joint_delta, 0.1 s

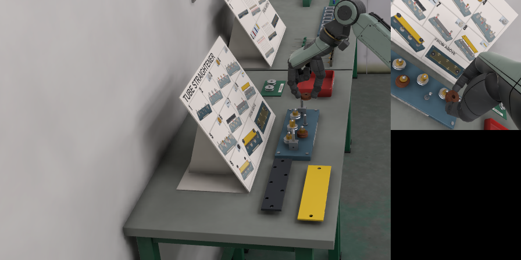R joints 21 1 122 18 -91 -25, 527 -84 951, 0 0 -100, 99 17 0, 13, tips 19 34 149, 20 78 150, 9 54 76, -14 52 68. Torso joints 713. Base. Camera 36 1573 1749, 41 -79 -46, -91 -41 -11

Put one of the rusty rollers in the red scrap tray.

R559533462530487452487t500510498i501491498m500500500r500500500 B500500500
